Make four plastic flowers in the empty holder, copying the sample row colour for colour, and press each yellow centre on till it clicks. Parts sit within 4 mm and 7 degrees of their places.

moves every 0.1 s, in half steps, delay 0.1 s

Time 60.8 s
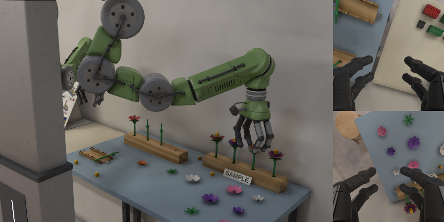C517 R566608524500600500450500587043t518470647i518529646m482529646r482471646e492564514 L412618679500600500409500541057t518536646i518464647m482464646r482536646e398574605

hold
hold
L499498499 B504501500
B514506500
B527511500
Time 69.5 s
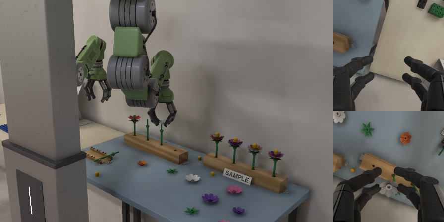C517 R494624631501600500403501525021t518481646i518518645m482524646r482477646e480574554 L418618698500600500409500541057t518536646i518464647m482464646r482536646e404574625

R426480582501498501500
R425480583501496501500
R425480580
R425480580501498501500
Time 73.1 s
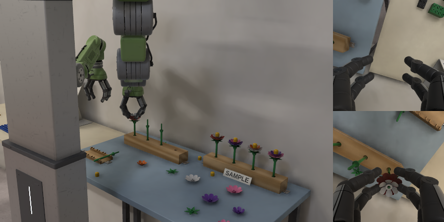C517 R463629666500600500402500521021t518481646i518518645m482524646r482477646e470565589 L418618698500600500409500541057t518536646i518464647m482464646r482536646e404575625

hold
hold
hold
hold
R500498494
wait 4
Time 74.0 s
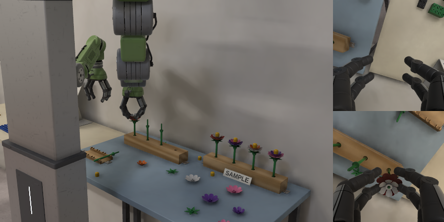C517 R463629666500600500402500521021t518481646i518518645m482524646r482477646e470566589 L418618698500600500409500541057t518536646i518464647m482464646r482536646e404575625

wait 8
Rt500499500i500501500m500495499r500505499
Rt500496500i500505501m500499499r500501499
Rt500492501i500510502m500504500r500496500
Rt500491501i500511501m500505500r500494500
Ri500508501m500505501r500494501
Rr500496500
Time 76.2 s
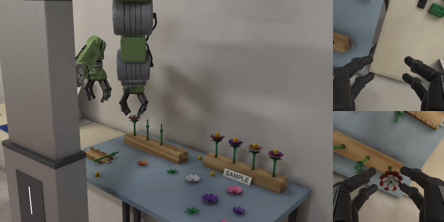C517 R464623666500600501404500527043t518471647i518529647m482530647r482470647e470565588 L418618698500600500409500541057t518536646i518464647m482464646r482536646e404575625

R583494449500542500500
R593506445500544500500
R593510445499544499500
R593512445497544500500
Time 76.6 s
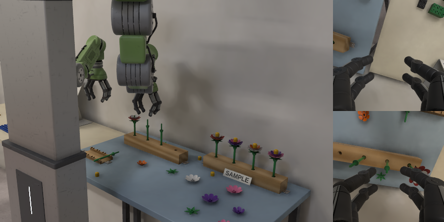C517 R481622656500600501416499554043t518470647i518529647m482530647r482470647e477569580 L418618698500600500409500541057t518536646i518464647m482464646r482536646e404575625

R592512446499544499500
R592510446499544499500
R592510446500544500500
R592510446500544500500
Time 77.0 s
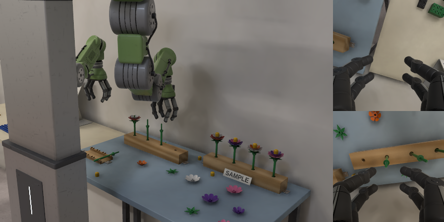C517 R501624645500600500437500578043t518470647i518529647m482530647r482470647e483574571 L418618698500600500409500541057t518536646i518464647m482464646r482536646e404575625

R592516446499544499500
R590522448499542499500
R583536452500542500500
R574554457500544500500
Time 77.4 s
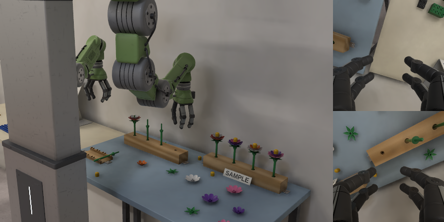C517 R520628635500600500464499593043t518470647i518529647m482530647r482470647e489577565 L418618698500600500409500541057t518536646i518464647m482464646r482536646e404575625

R558572464499544499500
R539584476500542497500
R522580485501534499500
R510560493501526499500
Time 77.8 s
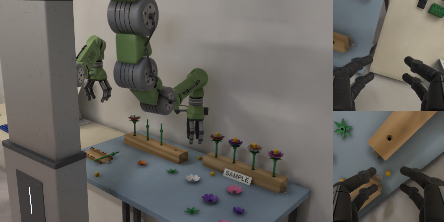C517 R531644628500600500495500600043t518470647i518529647m482530647r482470647e492582562 L418618698500600500409500541057t518536646i518464647m482464646r482536646e404575625

R503534497501516499500
R499514499
hold
hold
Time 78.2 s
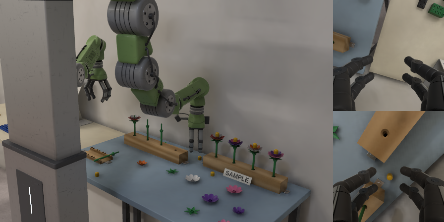C517 R532651628500600500505500600043t518470647i518529647m482530647r482470647e493584561 L418618698500600500409500541057t518536646i518464647m482464646r482536646e404575625

hold
hold
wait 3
R501512501t500505500i500495500m500494500r500505500
R504526501
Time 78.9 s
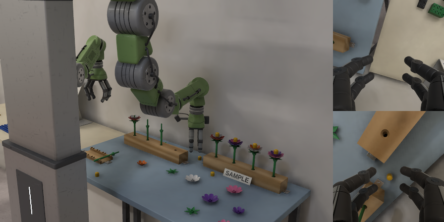C517 R531651628500600500504500600043t518471647i518529647m482530647r482470647e493584561 L418618698500600500409500541057t518536646i518464647m482464646r482536646e404575625

R504536501t500505500i500495500m500494500r500505500
R503538500500500500500t500505500i500495500m500494500r500505500
R500536497t500501500i500499500m500498499r500501500
R500532497t500504499i500493499m500493498r500506499
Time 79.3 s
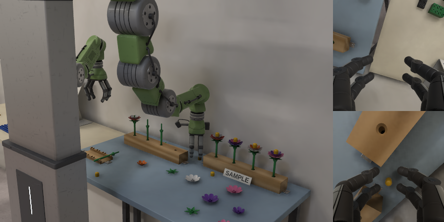C517 R532659629500600500504500600030t518477647i518523647m482522647r482477647e494585563 L418618698500600500409500541057t518536646i518464647m482464646r482536646e404575625

R500518497t500502500i500498500m500499500r500502500
Rt500503499i500496499m500496499r500504499
Rt500504499i500495499m500495499r500505499
Rt500500501i500500501m500501500r500500501
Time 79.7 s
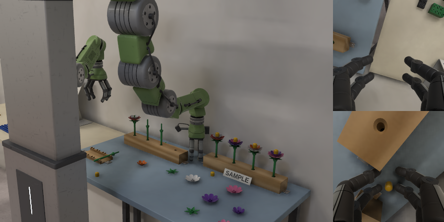C517 R532662629500600500504500600024t518480646i518520646m482519646r482480646e494585563 L418618698500600500409500541057t518536646i518464647m482464646r482536646e404575625

Rt500501501i500499501m500500501r500501501
Rt500503501i500497501m500498501r500503501
Rt500505500i500495500r500505500
Rt500505500i500494500m500495500r500505500
Rt500505500i500494500m500495500r500505500
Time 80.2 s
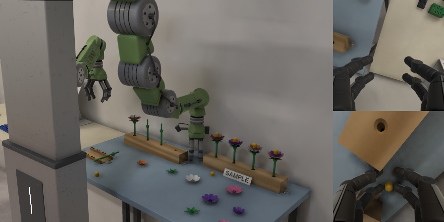C517 R532662629500600500504500600016t518484647i518516647m482516647r482484647e494585563 L418618698500600500409500541057t518536646i518464647m482464646r482536646e404575625

Rt500505500i500494500m500498500r500502500
Rt500505500i500494500m500501500r500500499
Rt500505500i500494499r500500499
Rt500505500i500494500
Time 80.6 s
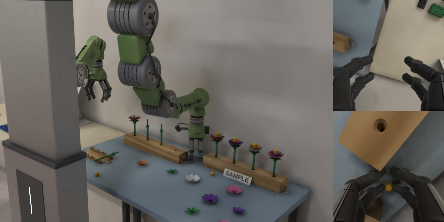C517 R532662629500600500504500600002t518491647i518509647m482515647r482485647e494585563 L418618698500600500409500541057t518536646i518464647m482464646r482536646e404575625

Rt500501499i500498499m500497499r500502499
R499494499t500503498i500494497m500492497r500507498
R499472499t500502498i500495497m500493498r500506498
R499448499t500505498i500492496m500490497r500510497
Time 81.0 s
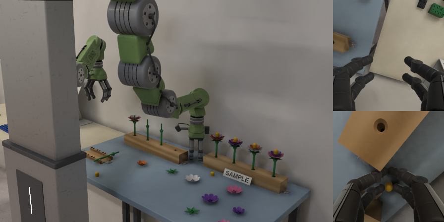C517 R532661629500600500504500600000t518493646i518506646m482514646r482486646e494585562 L418618698500600500409500541057t518536646i518464647m482464646r482536646e404575625

R500426500500492500500t500502499i500497498m500495498r500505498
R496416499500484500500
R486406506500476500500m500495498
R474402514499468499500
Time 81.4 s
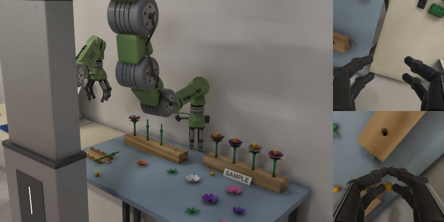C517 R532648629500600501499499600000t518493646i518506646m482514646r482486646e493584561 L418618698500600500409500541057t518536646i518464647m482464646r482536646e404575625

R455408524497464500500
R437420532499464501500r500505499
R422438539499464501500
R414456545499464501500
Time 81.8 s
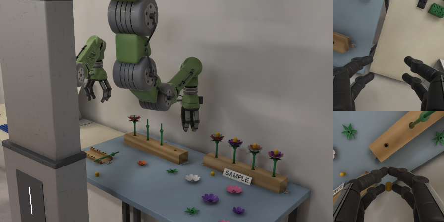C517 R523630634500600501475500597000t518493646i518506646m482514646r482486646e491579564 L418618698500600500409500541057t518536646i518464647m482464646r482536646e404575625

R408470548499464501500
R407478550500466500500r500505498
R407482550500466500500
R405484548501464501500
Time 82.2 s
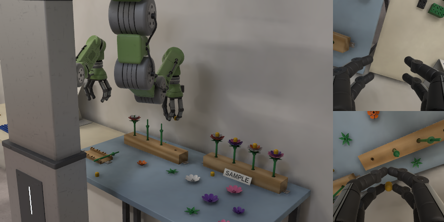C517 R504623644501600500452501588000t518493646i518506646m482514646r482486647e485575571 L418618698500600500409500541057t518536646i518464647m482464646r482536646e404575625

R407482547501464501500
R407482547501464501500
R407482547501466501500
R407484547501466501500
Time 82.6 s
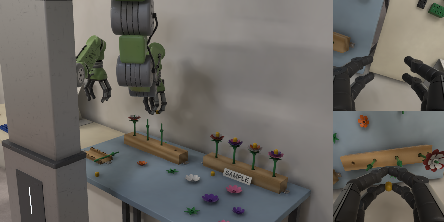C517 R484619655501600500431501572000t518493646i518506646m482514646r482486646e479571579 L418618698500600500409500541057t518536646i518464647m482464646r482536646e404575625

R409488547501466501500
R415494544501468501500
R443512529501474501500
R473526511501482501500
